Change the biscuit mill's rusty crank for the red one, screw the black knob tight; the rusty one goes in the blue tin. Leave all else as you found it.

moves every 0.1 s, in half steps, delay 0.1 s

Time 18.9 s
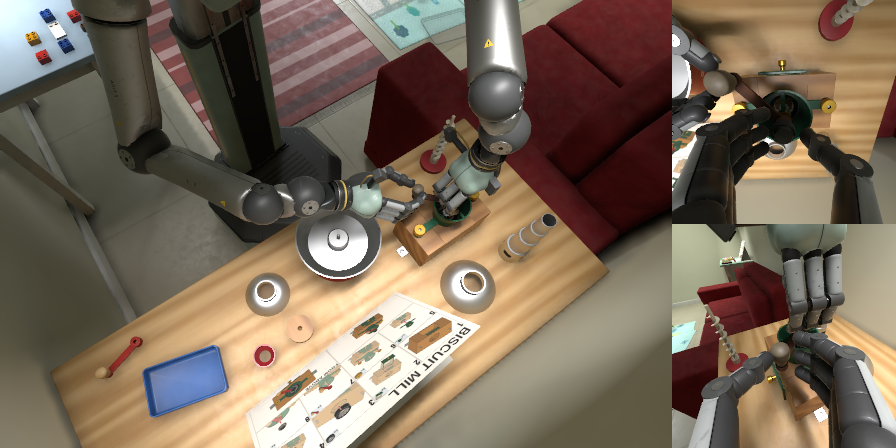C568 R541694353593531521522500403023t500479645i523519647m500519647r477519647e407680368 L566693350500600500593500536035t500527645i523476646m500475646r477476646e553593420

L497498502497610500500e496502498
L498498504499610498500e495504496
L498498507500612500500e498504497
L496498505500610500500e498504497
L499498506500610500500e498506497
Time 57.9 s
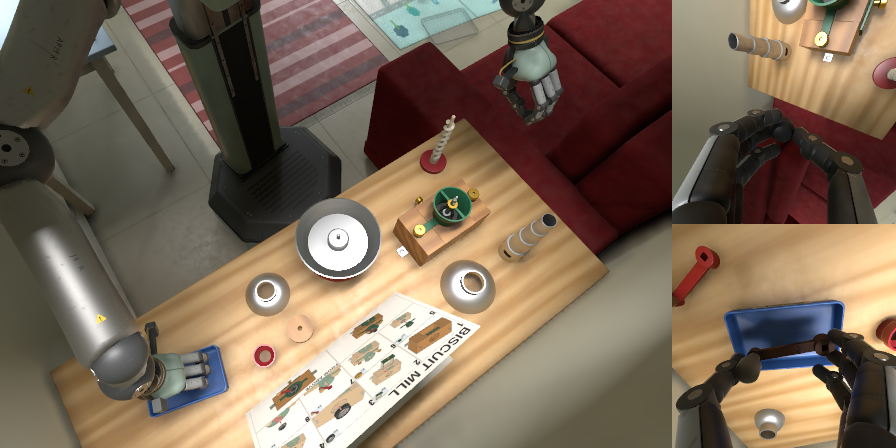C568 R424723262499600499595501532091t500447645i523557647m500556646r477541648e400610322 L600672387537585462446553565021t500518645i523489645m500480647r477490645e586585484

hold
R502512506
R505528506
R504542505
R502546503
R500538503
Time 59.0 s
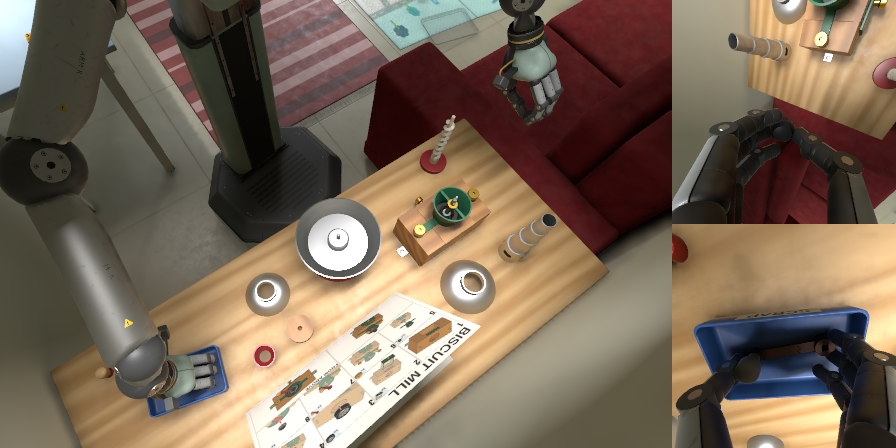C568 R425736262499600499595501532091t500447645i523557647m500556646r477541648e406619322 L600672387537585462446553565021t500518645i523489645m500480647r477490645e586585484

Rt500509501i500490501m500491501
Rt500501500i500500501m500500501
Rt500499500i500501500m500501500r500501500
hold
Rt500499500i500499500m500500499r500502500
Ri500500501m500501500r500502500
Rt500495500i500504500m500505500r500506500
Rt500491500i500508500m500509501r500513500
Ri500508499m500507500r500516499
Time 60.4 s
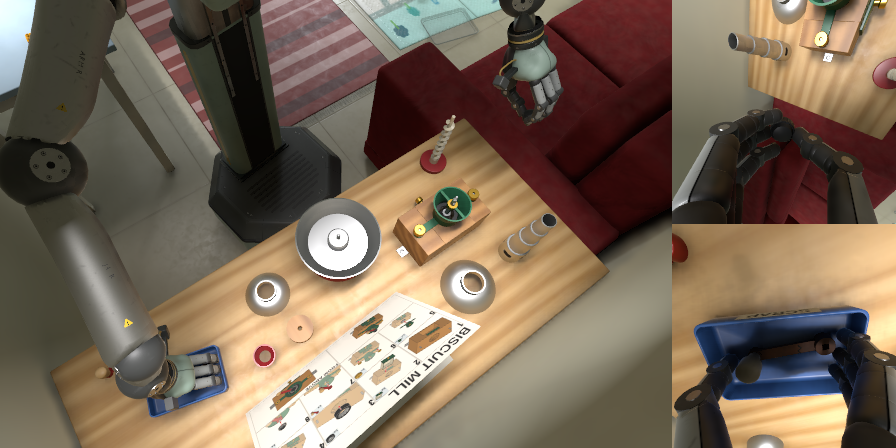C568 R425736262499600499595501532109t500437645i523566647m500563647r477561647e405619322 L600672387537585462446553565021t500518645i523489645m500480647r477490645e586585484

R500448503
R498432504i500498500 Li500501500m500515495
R480430510496492501500i500498500
R452434519486480501500i500498500
R419450529482468503500
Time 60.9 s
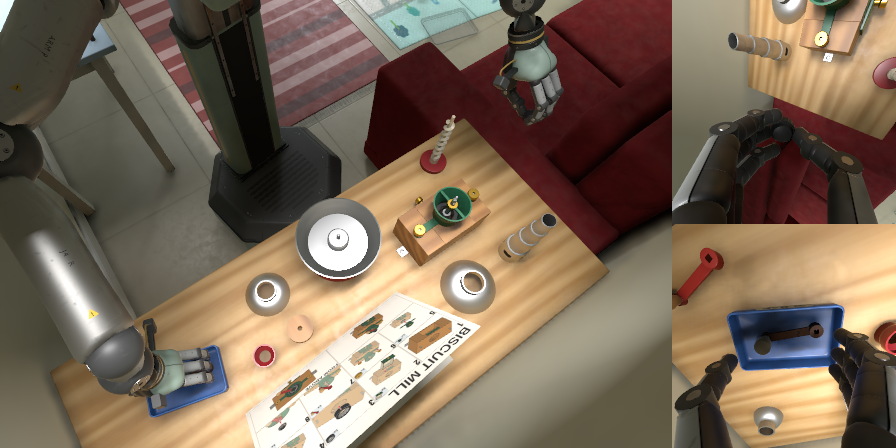C568 R422721263499600496593503536109t500436645i523563647m500562646r477562647e396610322 L600672387537585462446553565021t500518645i523489645m500480647r477490645e586585484

R395474538488458504500
R392500537501456504500
R408522531514460502500e469512519
R431528522518470501500e498520501
R455520514516480501500
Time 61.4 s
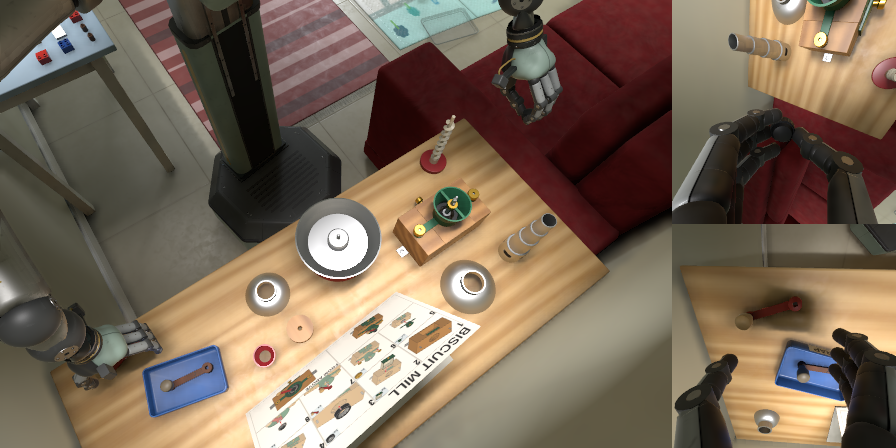C568 R396719271500600495574504567109t500436645i523562647m500562646r477562647e371605332 L600671387537585462446553565021t500518645i523489645m500480647r477490645e586586484

R477508510507490500500
hold
R496496505500500500500
hold
hold
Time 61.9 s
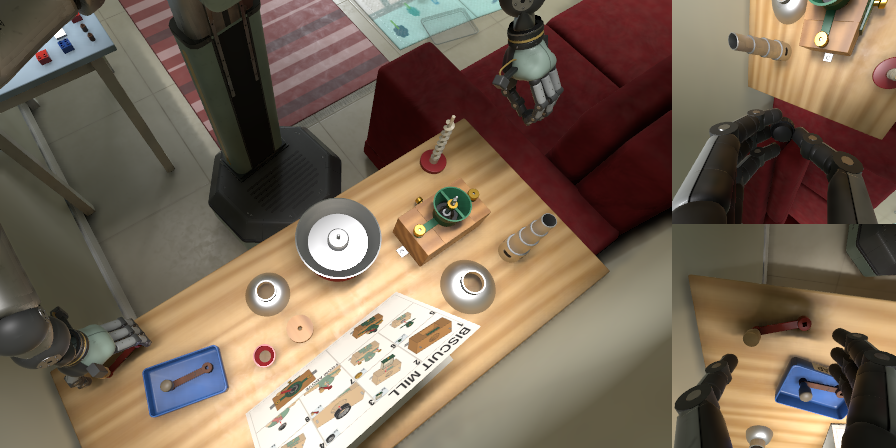C568 R392721273500600500569500572109t500436645i523562647m500562646r477562647e371607332 L600671387537585462446553565021t500518645i523489645m500480647r477490645e586586484

hold
R492510503t500498500i500502500m500502500r500503500 Lt500492497i500501500m500514495
R485524504i500503500m500503500
R487534503500498500500t500498500r500503500
R490542503
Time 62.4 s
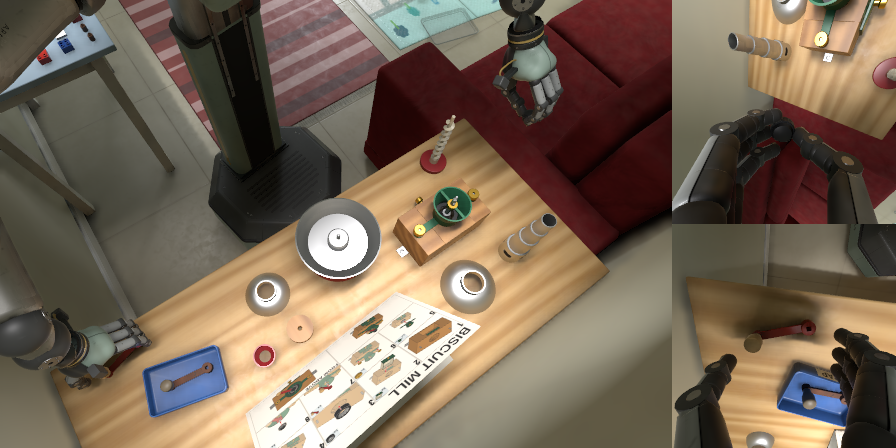C568 R390725273500600500569500572112t500434645i523565647m500564647r477564647e372608332 L600672387537585462446553565021t500519645i523489645m500480647r477490645e586586484

R495544504
R500538503
R501528502
R500518503
R500510503
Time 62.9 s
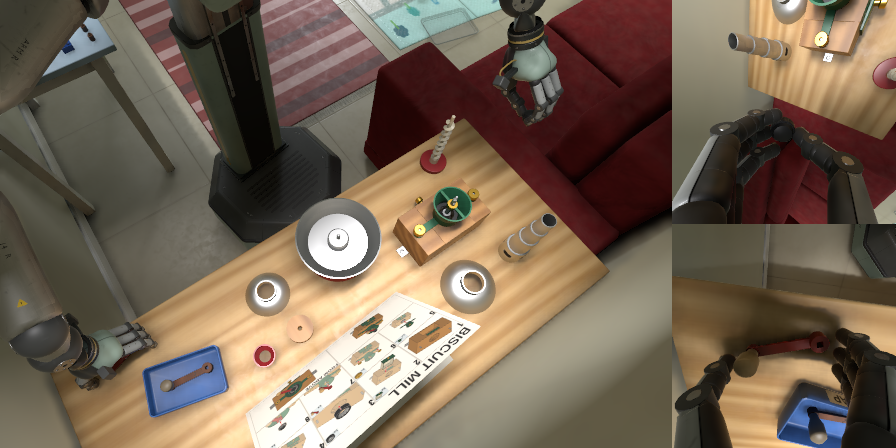C568 R389736273500600501569499573114t500433645i523565647m500565646r477565647e377613330 L600672387537585462446553565021t500519645i523489645m500480647r477490645e586586484

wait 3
Rt500505500i500497500m500496500r500497500
Rt500509500i500494500m500493500r500494500
Rt500511500i500491500m500490500r500491500
Rt500509500i500490500m500489500r500489500
Rt500507500i500489500m500489500r500489500
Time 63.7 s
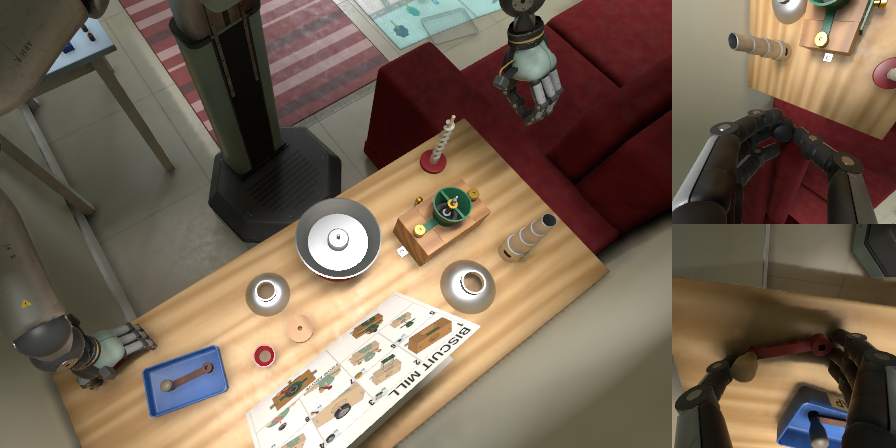C568 R389737273500600500569500573100t500441645i523560647m500558646r477560647e378614329 L600672387537585462446553565021t500519645i523489645m500480647r477490645e586586484

Rt500498500i500501500m500499500r500496500
Rt500493500r500496500
Rt500501501i500497500m500497500r500499500
Rt500512501i500491500m500491500r500494500
Rt500524500i500485500m500485500r500489500
R500492503t500525500i500485500m500486500r500489500
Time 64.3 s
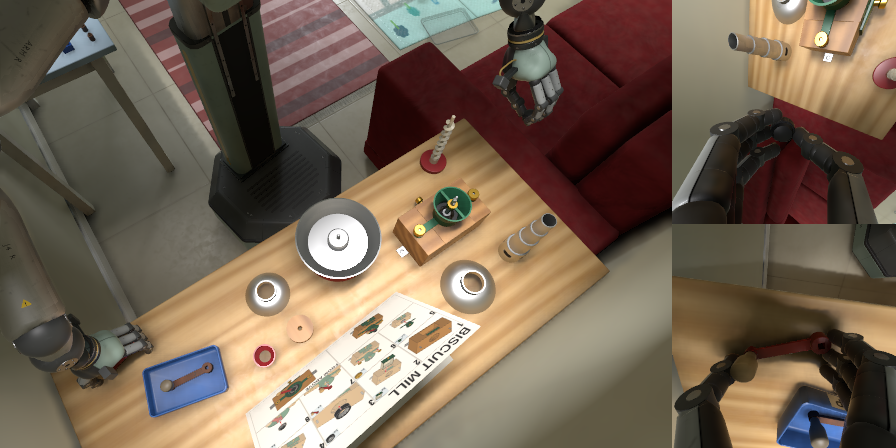C568 R389737273500600500569500573093t500441645i523556647m500551646r477549647e378614329 L600672387537585462446553565021t500519645i523489645m500480647r477490645e586586484

R501482504t500523499i500480500m500485500r500490499
R500474503i500478500
R500468503t500520500m500484500
R502460503i500477500
R500448503
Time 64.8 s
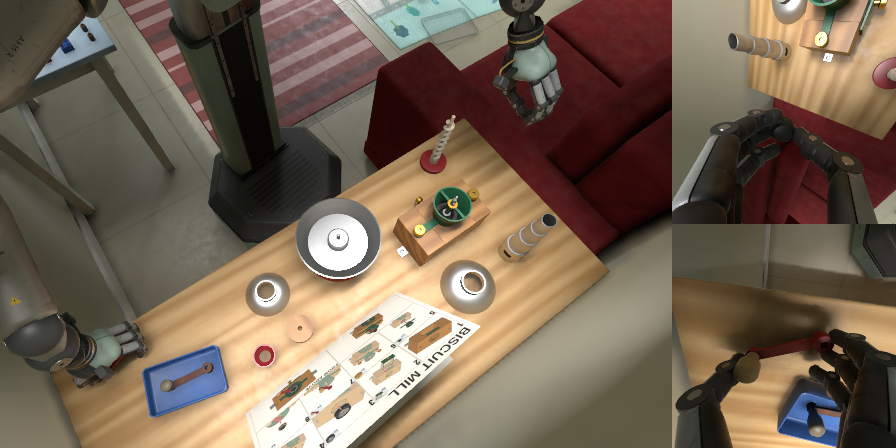C568 R389732273500600500569500573085t500447645i523558646m500550646r477536646e375612330 L600672387537585462446553565021t500519645i523489645m500480647r477490645e586586484

R500448503t500518500i500481501m500485500r500500501
R501462504t500517500i500482501m500486500r500501501
R500476503t500515501i500483501r500502501
Rt500513501m500487500r500502500
Ri500481501
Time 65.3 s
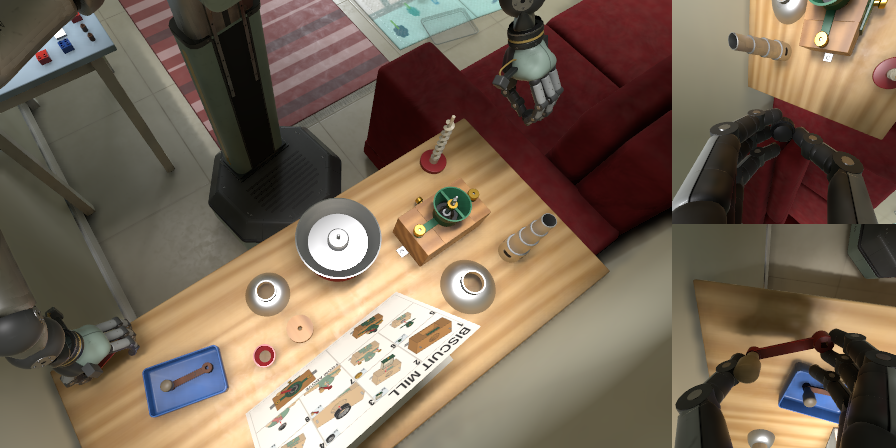C568 R389722273500600500569500573086t500447645i523558646m500550647r477537647e370608333 L600671387537585462446553565021t500519645i523489645m500480647r477490645e586586484

Ri500479501
hold
R510492507497502500500t500516501m500486500 Lt500491497i500502499
R527486515494506499500t500517500i500479500r500499500
R552476528488510497500t500518500
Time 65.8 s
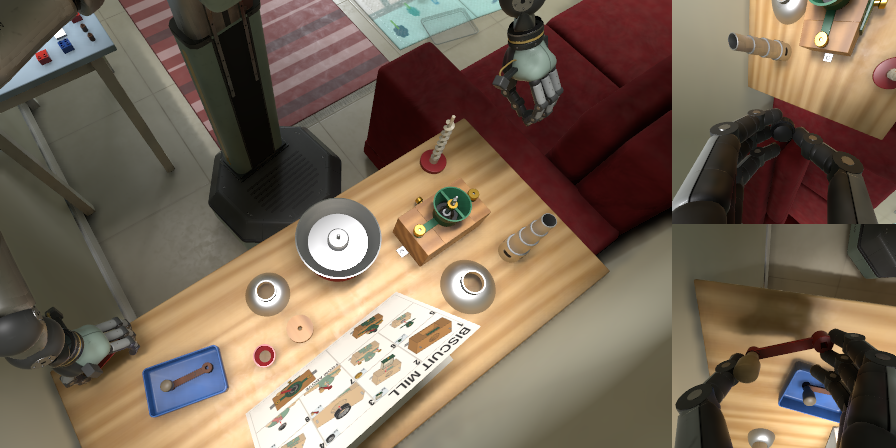C568 R390722273500600500569500572086t500446645i523557646m500550647r477538647e370608333 L600672387537585462446553565021t500519645i523489645m500480647r477490645e586586484

R581464543480514493500i500478501r500498500
R599456553475518491500t500518500i500478500m500485499
R608454555476520488500
R611456556477520487500
R611458556477520487500t500516500i500480501m500486500r500501500
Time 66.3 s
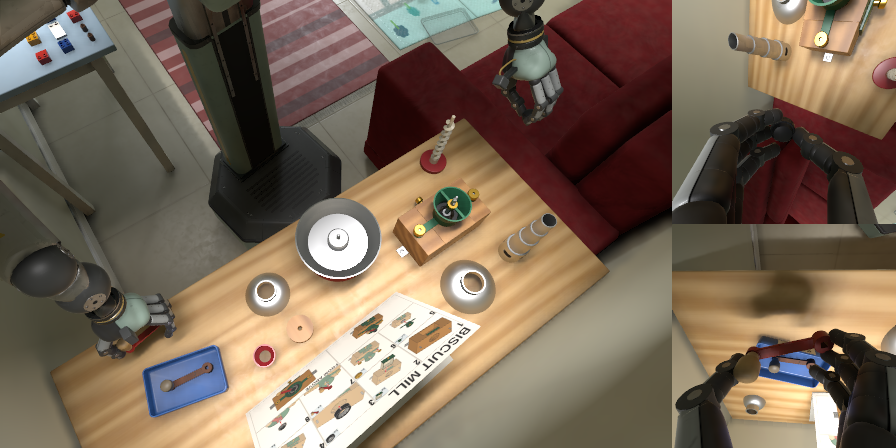C568 R412713284505598481579508561086t500447645i523558646m500550647r477537647e359606341 L600671387537585462446553565021t500519645i523489645m500480647r477490645e586586484

R611458556480520487500t500515501i500483501m500487500
R610462557486520488500e542496463
R612464557489518489500t500514501i500480501m500488500r500502500e566492452
R613466555493518488500e586484444
R613470555500520490500e606484438
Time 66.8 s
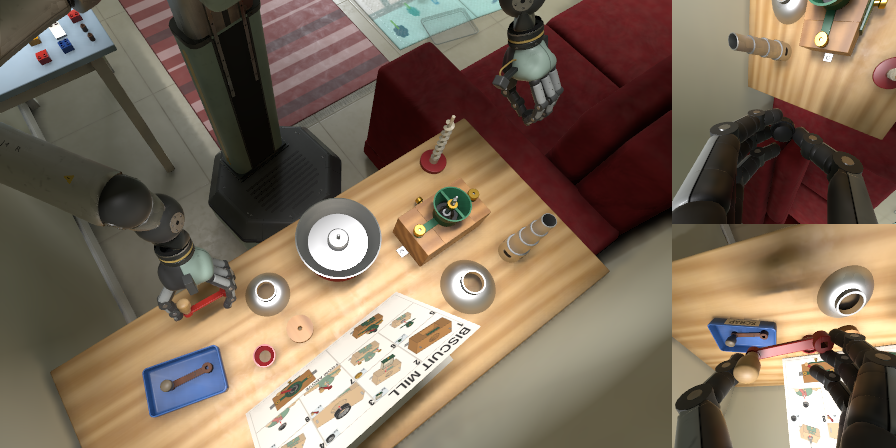C568 R442702298510593464590507544086t500446645i523558646m500550647r477538647e367605335 L600671387537585462446553565021t500519645i523489645m500480647r477490645e586586484

R614472553504520492500
R615478558507520492500t500516501i500479501m500487500r500499500
R613480555511520494500t500517500
R616480555515520496500t500518500i500478500m500486500e643480476
R616482555516520498500r500499500e647466488
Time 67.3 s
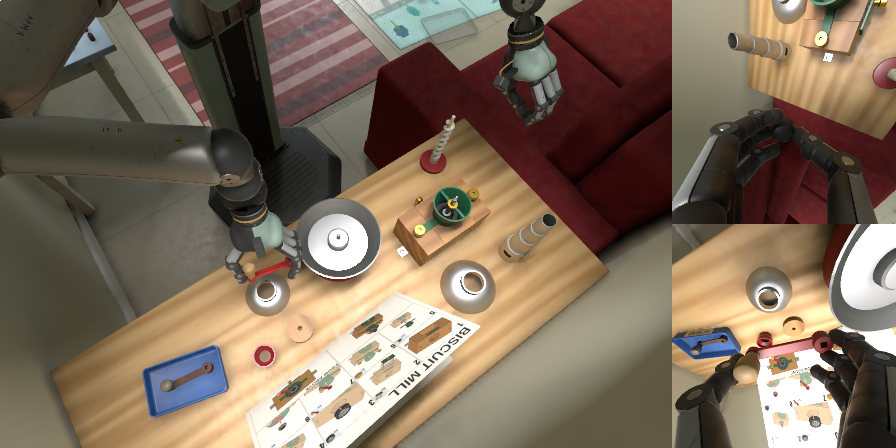C568 R473696313511593465596499527086t500446645i523557646m500550647r477538647e399601321 L600672387537585462446553565021t500519645i523489645m500480647r477490645e586586484

R616482555515520496500e640458501
R616482555516520495500e632462514
R613482555518520497500e617480521
R611482553517520499500e617482531
R611482553516520498500t500516501e613482539
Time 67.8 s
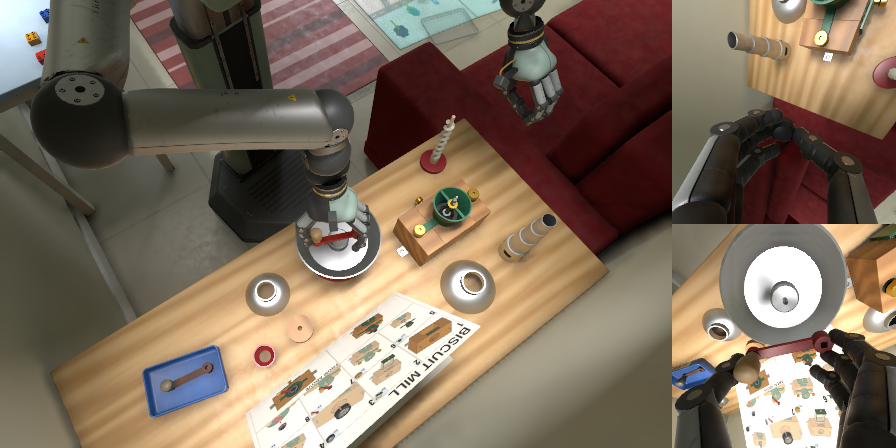C568 R505692328507597478600494507086t500447645i523557646m500550647r477538647e436593323 L600672387537585462446553565021t500519645i523489645m500480647r477490645e586586484

R614482553514520499500e611482549
R613482552516520501500e611488559
R613482552516520501500i500479501m500487500e604502563
R605484548514518499500e593510565
R593486545513518500500
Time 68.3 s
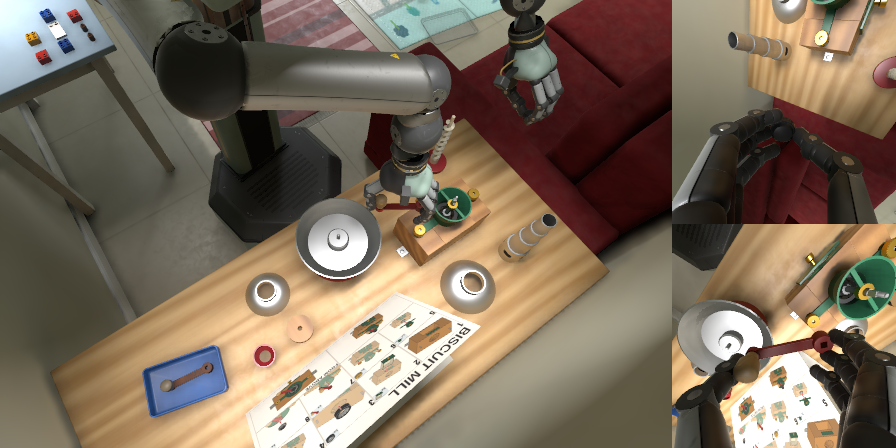C568 R536688343503600491599496486086t500446645i523557646m500550647r477538647e466589337 L601672387537585462446553565021t500519645i523489645m500480647r477490645e586586484

R571488534508514501500
R544492521504508499500
R520494510503504498500
R505496504502502499500
hold
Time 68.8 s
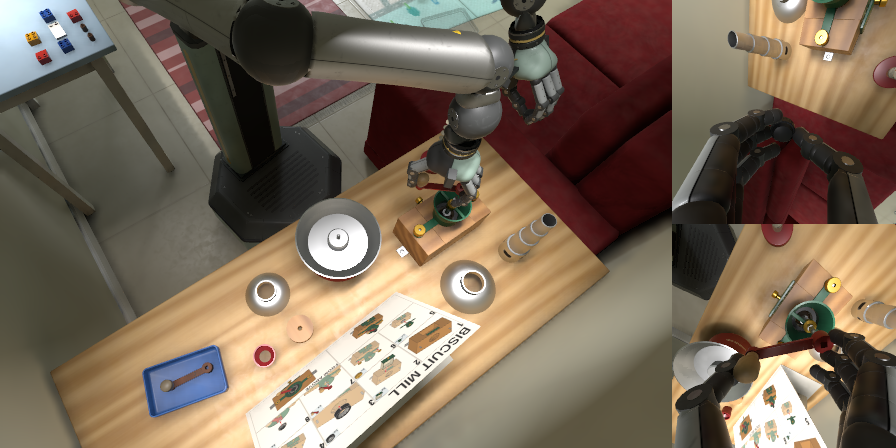C568 R554686352502600499597498475086t500446645i523557646m500550647r477538647e481592351 L601672387537585462445553565021t500519645i523489645m500480647r477490645e586586484

R494498499
hold
R497504500
R499516498497502500500
R498524497
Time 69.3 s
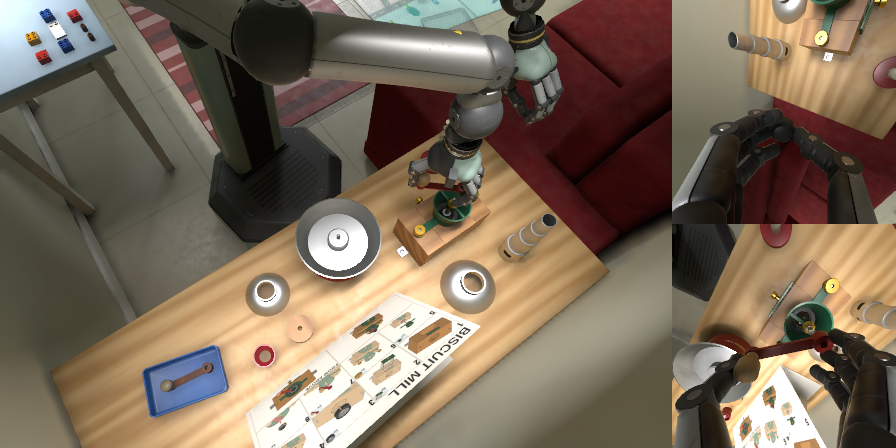C568 R554686351502600499597498475086t500446645i523557646m500550647r477538647e481592351 L601672387537585462446553565021t500519645i523489645m500480647r477490645e586586484

R496524498498500501500
R497524500
R497522502
R496520501
R496520501
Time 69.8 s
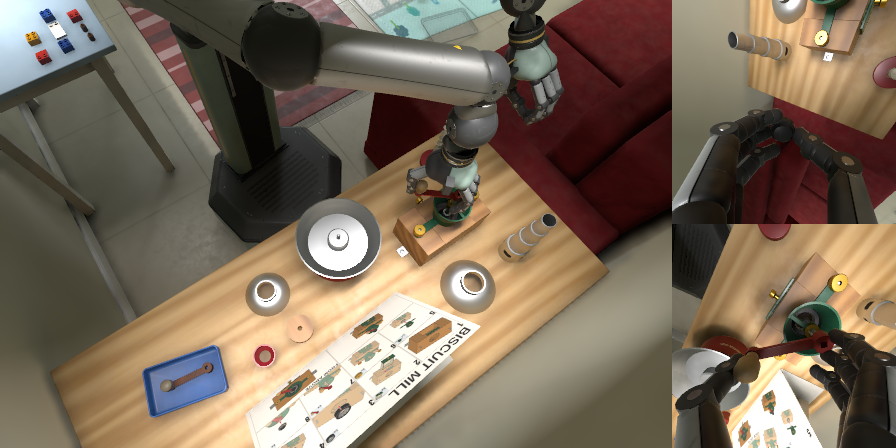C568 R555693351501600497597499474086t500446645i523557646m500550647r477538647e483597352 L601672387537585462446553565021t500519645i523489645m500480647r477490645e586586484

R496520501
R496518501
R498512501
hold
R497504502
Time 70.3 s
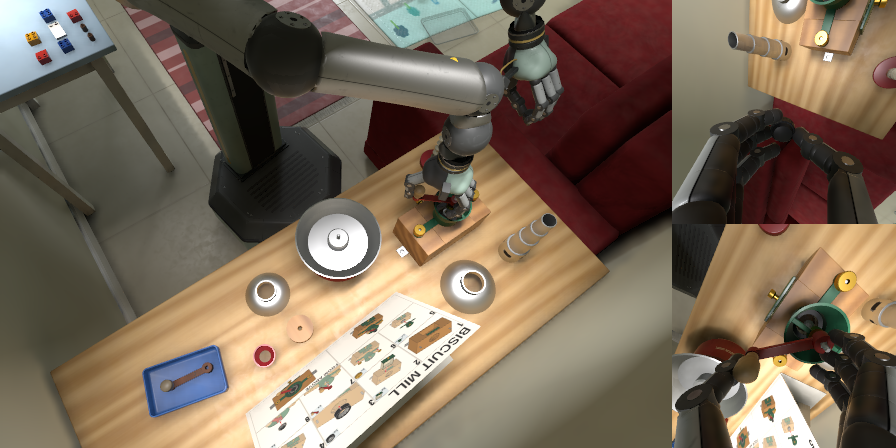C568 R554698351501600497597498474086t500446645i523557646m500550647r477538647e483600353 L600672387537585462446553565021t500519645i523489645m500480647r477490645e586586484

hold
hold
Rt500509501i500489501m500494500
Rt500501500i500500501m500500501
Rt500499500i500501500m500501500r500501500
hold
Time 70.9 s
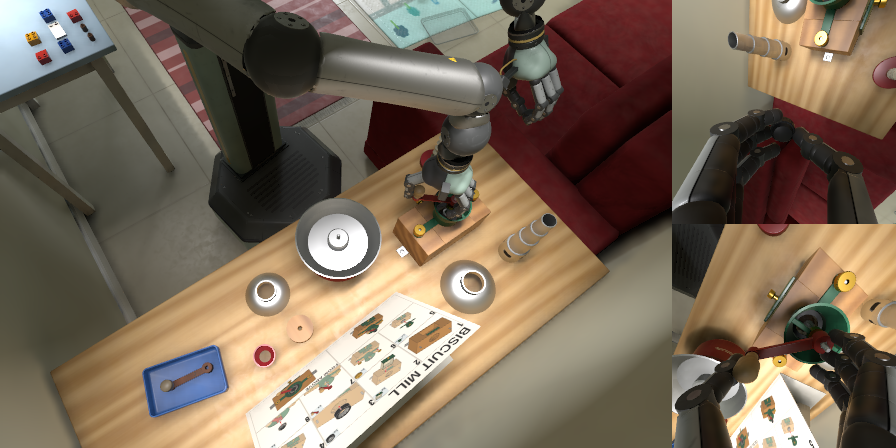C568 R554698351502600497597498474088t500445645i523558646m500550647r477538647e483600352 L600672387537585462446553565021t500519645i523489645m500480647r477490645e586586484

Rt500500501i500501500m500501500r500502500
Rr500502500
Rt500497500i500504500m500505500r500506500
Rt500494500i500507500m500509500r500512500
Rt500490499i500509500m500513499r500517500
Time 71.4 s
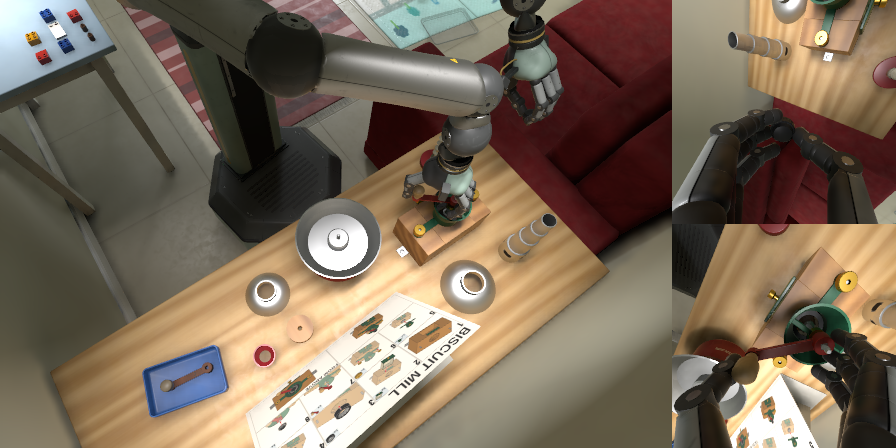C568 R554698351501600497597498474094t500442645i523561646m500553647r477540647e484600353 L600672387537585462446553565021t500519645i523489645m500480647r477490645e586586484

Rt500491499i500505500m500508499r500517500
Ri500501500m500502500r500513500
Rt500501500i500498500
Rt500503500i500497500
Rt500503501i500497500
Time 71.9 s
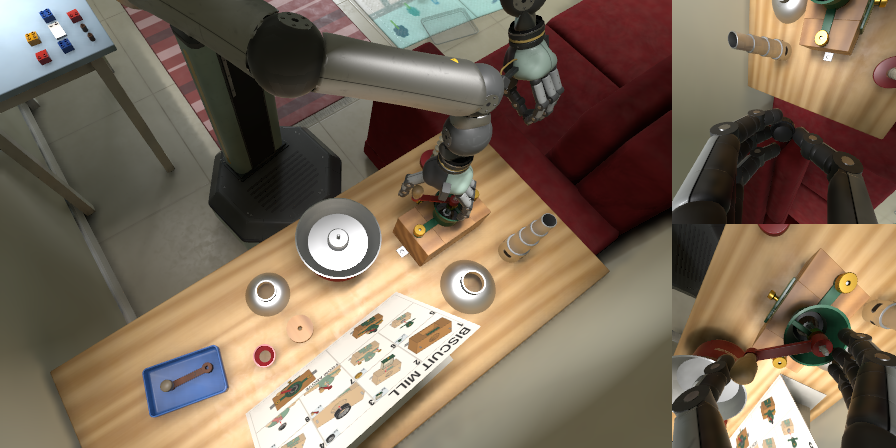C568 R555699351501600497597498474111t500434644i523567647m500562647r477562647e484600353 L601672387537585462446553565021t500519645i523489645m500480647r477490645e586586484

hold
Ri500498500
Rt500501500i500498500
Ri500498500
R496488501
R496470501i500499500
R494450499500504497500
R493434500501508492500e479462479
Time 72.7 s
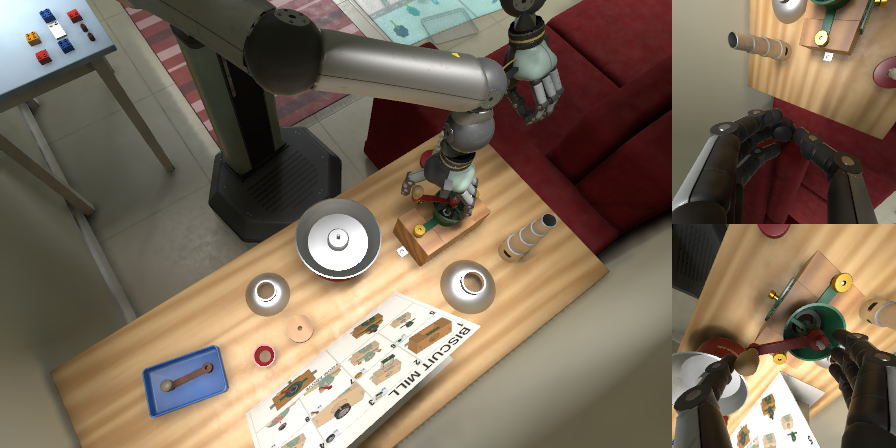C568 R555694351501600497597498474108t500436645i523562647m500562647r477562647e483598352 L601672387537585462446553565021t500519645i523489645m500480647r477490645e586586484

R488444501505516481500e448470449
R481468502512528466500e412496419
R477488503517536459500e394528412
R478492501521538456500e386544421
R480496503524538456500e386554434 L494500495
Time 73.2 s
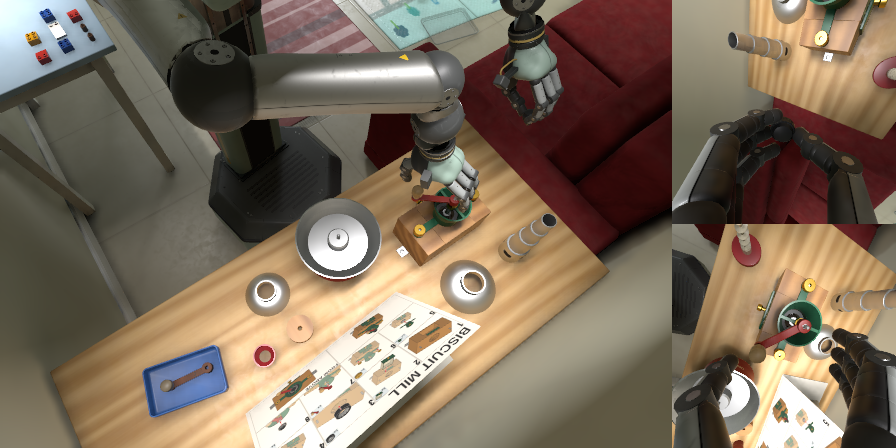C568 R552685352527596503584477451108t500436645i523562647m500562647r477562647e465595336 L600672387537585462446553565021t500519645i523489645m500480647r477490645e586586484

R481496505527536459500e391558450 L486502488504500502500
R481500505529534460500e391564463 L471506472509500508500
R480506503533532457500e385570472 L453512453517500515500
R480510503535530458500e393572486 L440512435520500520500
R478518501537528459500e400580498 L431518430521500521500
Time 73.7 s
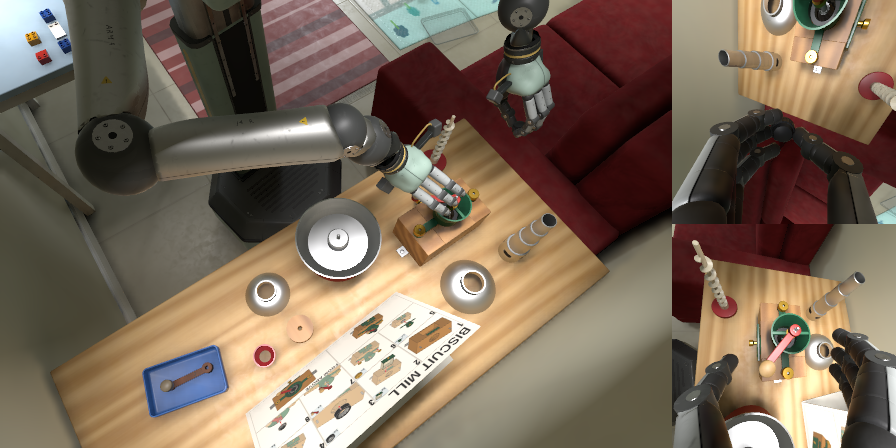C568 R548684353564576511551469420108t500436645i523562647m500562647r477562647e434610322 L593674379530591470442542570021t500519645i523489645m500480647r477490645e584584473

R481522502539524460500e410578508 L431518430521500521500
R481530505542522460500e422576517 L432520428523498523500
R484530505539518462500 L435522432521490524500
R486530505534514466500 L436528433518478524500
R489526506528510474500 L444532444515468519500
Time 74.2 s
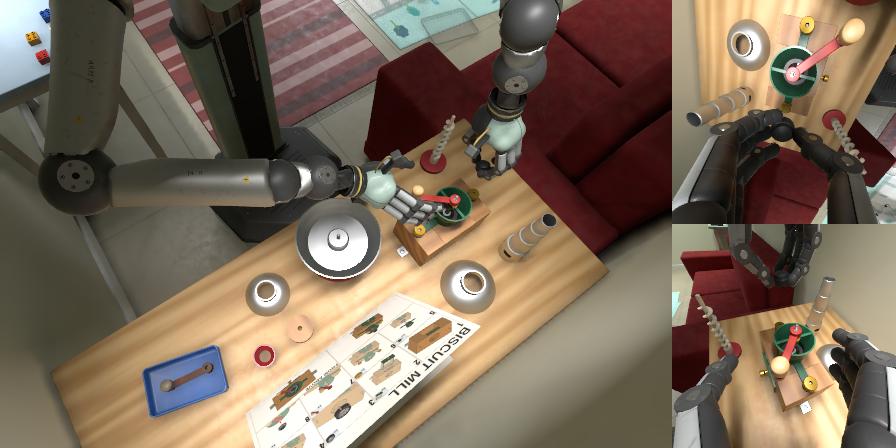C568 R544691353588544517524490403108t500436645i523562647m500562647r477562647e411630325 L574681360509599491431513571021t500519645i523489645m500480647r477490645e572587441

R492518503519506483500 L460528461510462513500
R496508505510502490500 L475520477506466508500
R500502507 L485512491504476505500
L494506499501488502500
R501500504500500500500
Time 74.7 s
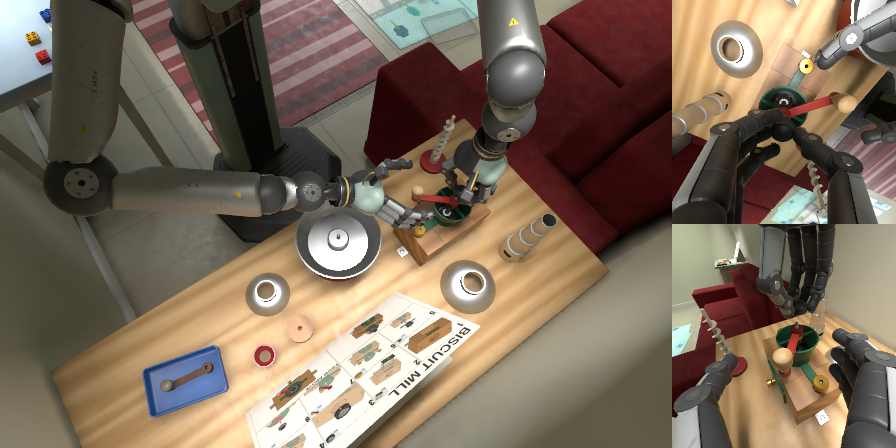C568 R543694353593531518519500402108t500436645i523562647m500562647r477562647e407638328 L565687351501600500414500550021t500519645i523489645m500480647r477490645e557596423

hold
hold
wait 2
L501498504
L503498508
hold
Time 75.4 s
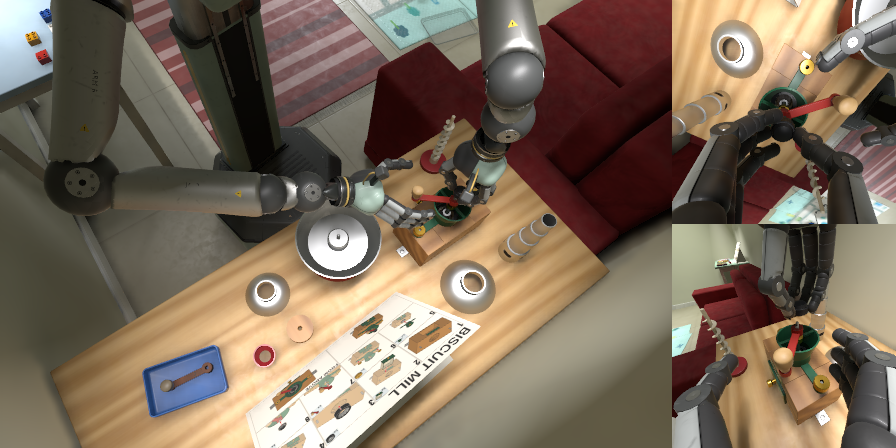C568 R543694354593531518519500402108t500436645i523562647m500562647r477562647e407639328 L565687351501600500413501550021t500519645i523489645m500480647r477490645e557597423

L502498506
hold
L498500504501498502500
Rr500501500 L498500504
Rt500504500i500496500m500497500r500497500 L499500506500498500500
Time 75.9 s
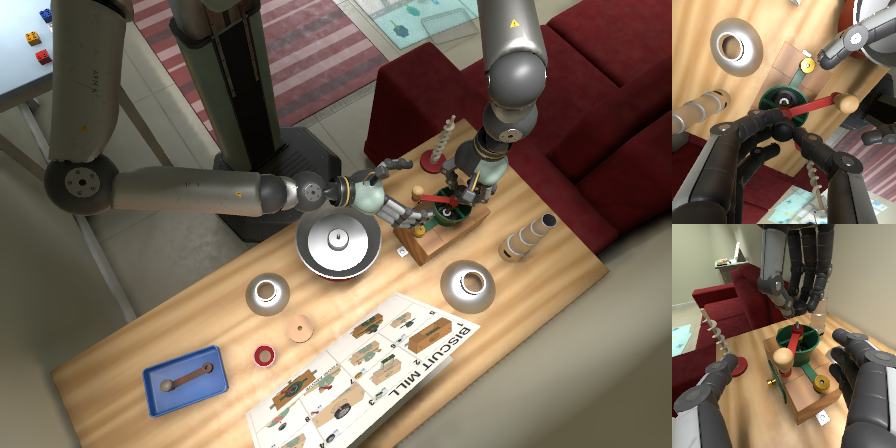C568 R543694354593531519519500402108t500436645i523562647m500562647r477562647e407639328 L566687351500600500413500549021t500519645i523489645m500480647r477490645e557597423

Rt500507500i500493500m500493500r500494500 L500504507499496498500
Rt500510500i500490500m500490500r500490500 L499506506500494500500
Rt500510500i500489500m500489500r500489500 L499506506498494501500
Ri500488500m500489500r500489500 L499506506
Rt500506500i500488500m500488500r500489500 L499506506500498500500
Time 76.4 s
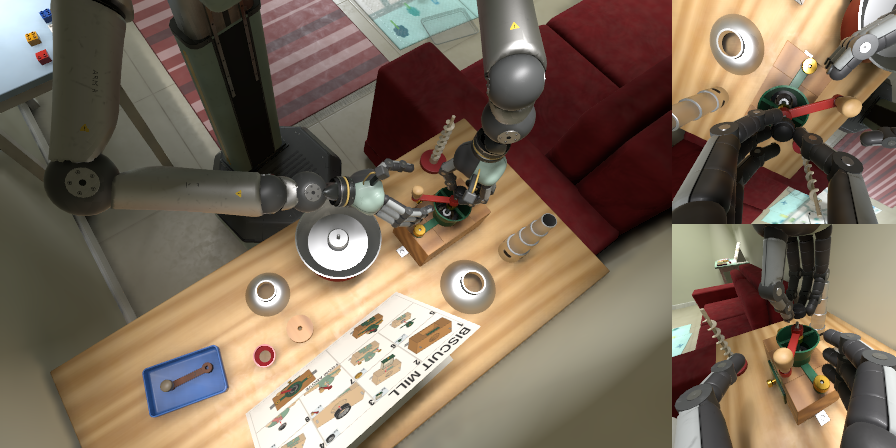C568 R543694354593531519519500402087t500446645i523551647m500551647r477552647e407639328 L566689352500600500411500546021t500519645i523489645m500480647r477490645e557598423

R501500504t500505500i500488500m500488500r500489500 L498504504
Rt500507500i500489500m500488500r500489500 L498504504
Rt500508500i500489500m500488500r500489500 L501504504
Rt500509500i500488500m500488500r500488500 L501504504
Rt500510500i500488500m500488500r500488500 L498504504
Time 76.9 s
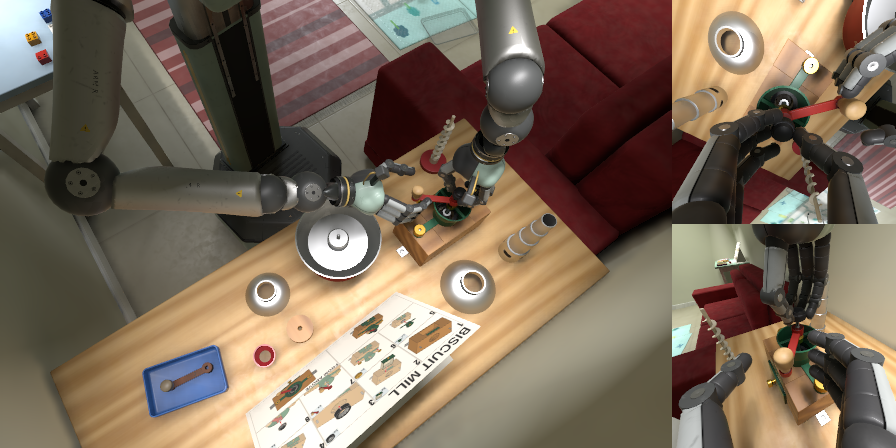C568 R543694354593531519519500402062t500454645i523534647m500534647r477535647e407639328 L566691352500600500411500545021t500519645i523489645m500480647r477490645e557599423

Rt500510500i500495500m500495500r500489500 L498502504
Rt500511500i500495500m500495500r500494500 L498502504
R501500502t500512500i500497500m500497500r500496500 L499504506i500503499m500514495r500501500
R502500503500502500500t500509500i500499500m500499500
Rt500509498i500494499m500494499r500494499
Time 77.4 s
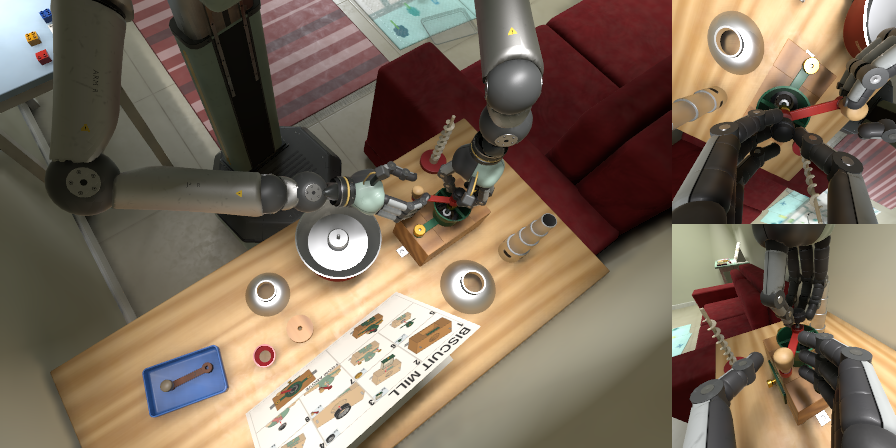C568 R543694354593531518519500402038t500469645i523524647m500524647r477524647e407639328 L566691352500600500411500545021t500519645i523490645m500480647r477490645e557600423

Rt500501500i500499500m500499500r500500499
Rt500503500r500501500
Rt500508498i500497499m500497499r500498499
Rt500501500i500501500m500501500r500501500 L498496504
Rt500503500i500499500m500499500r500499500 L498488504
Rt500499501i500502501m500502501r500502501 L498480504
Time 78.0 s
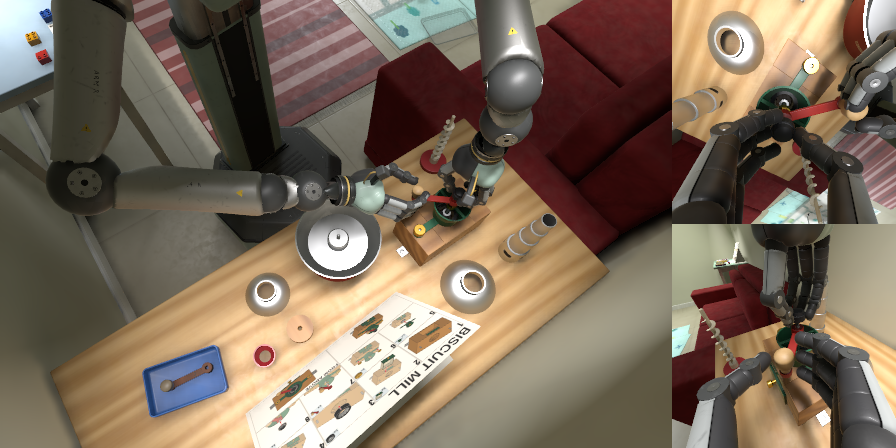C568 R543694354593531518519500402027t500477644i523521646m500521646r477521646e407639329 L566691352500600500411500545021t500519645i523490645m500480647r477491645e557599423

Rt500499501 L501478504
Rm500501500r500501500 L499484506
Li500501499r500499500
L500496503
hold
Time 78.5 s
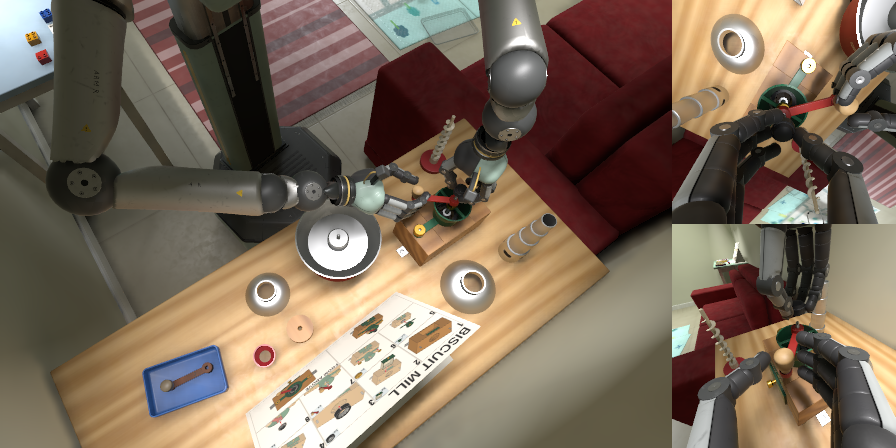C568 R543694354593531518519500402030t500475645i523522647m500523647r477523647e407639329 L566687352500600500411500545021t500519645i523490645m500480647r477490645e558597423

hold
L499500506t500489496i500503499r500501500
R500498503 L501504504t500488496m500515495
L501508504
L500508503
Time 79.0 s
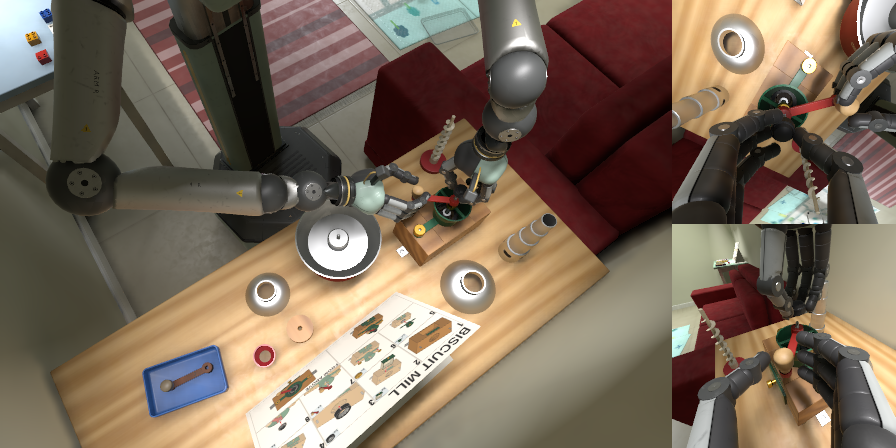C568 R543694354593531518519500402030t500475645i523522647m500523647r477523647e407639329 L566688352500600500411500545021t500519645i523490644m500480647r477490645e557598423

L498506504t500489496
L498504504
L499504506t500490496i500502499m500514495
L499504506
L499504506t500490497
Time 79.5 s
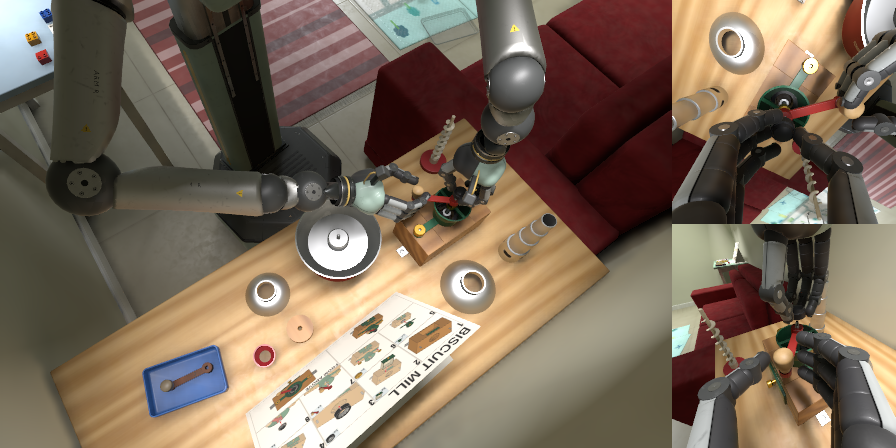C568 R543694354593531518519500402030t500475645i523522647m500523647r477523647e407639329 L566690352500600500411500545021t500519645i523490644m500480647r477491645e557599423

R500498503 L500504503
L500504503
L498502504
L499502506
L499504506
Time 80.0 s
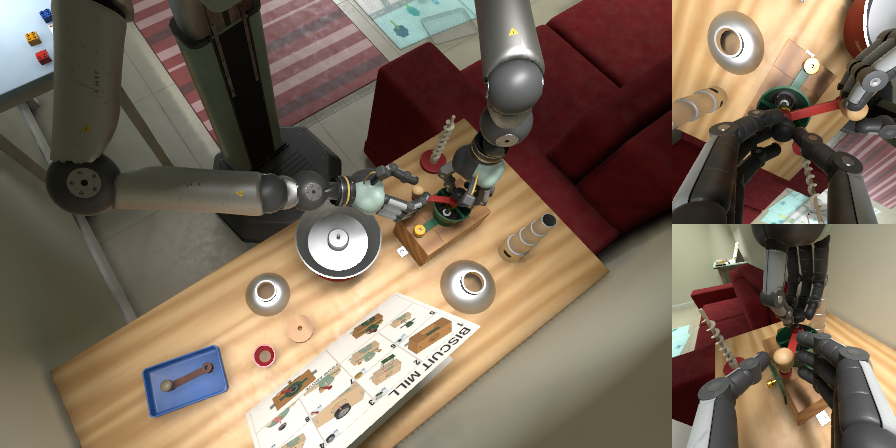C568 R543694354593531518519500402030t500475645i523522647m500523647r477523647e407639329 L566691352500600500411500545021t500519645i523490644m500480647r477491645e557600423

hold
hold
L498492504
L498484504i500501500r500499500
L500478503
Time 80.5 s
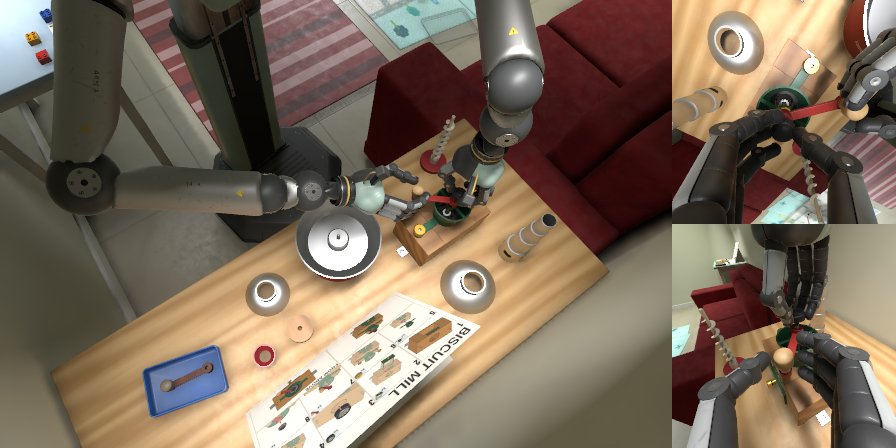C568 R543694354593531518519500402030t500475645i523522647m500523647r477523647e407639329 L566691352500600500411500545021t500519645i523490644m500480647r477491645e557600423

L499480506e495486496
L499488506t500491497
Lm500513496
Li500501500
hold
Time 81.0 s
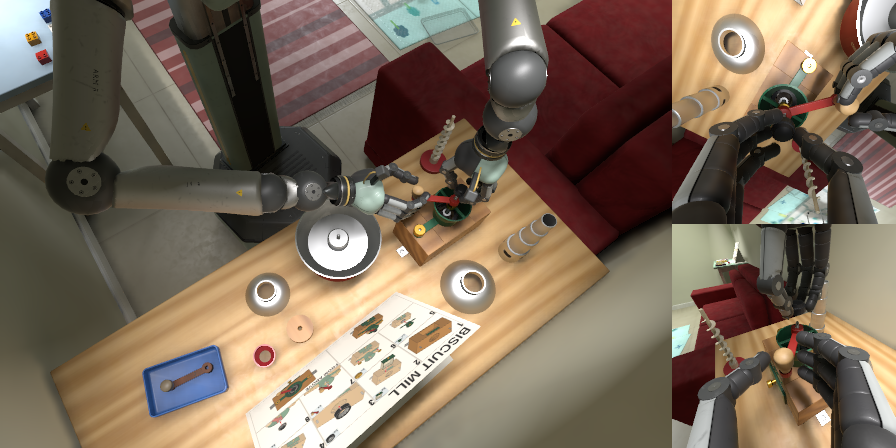C568 R543694354593531518519500402030t500475645i523522647m500523647r477523647e407639329 L566687352500600500411500545021t500519645i523489644m500480647r477490645e557597423

hold
L499500506
L499504506500498500500
L499508506
L499508506
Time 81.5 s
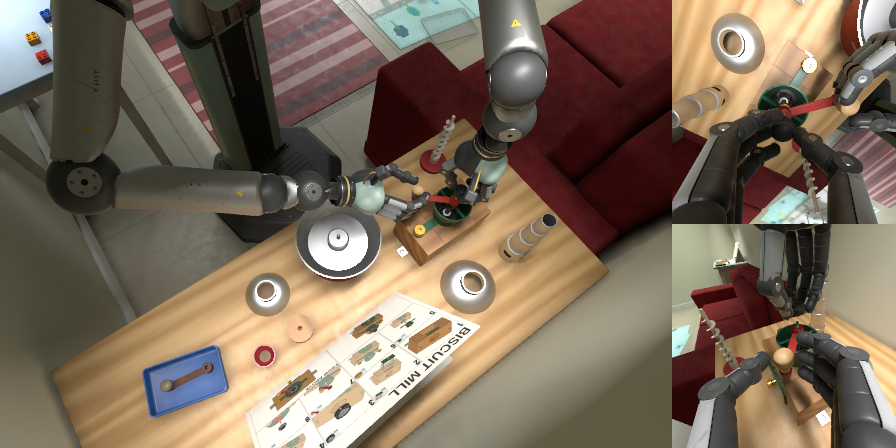C568 R543694354593531518519500402030t500475645i523522647m500523647r477523647e407639329 L566688352500600500410500545021t500519645i523489645m500480647r477490645e557597423

L499506506
L499504506t500492497
L499504506i500501500
L501504504
L501504504
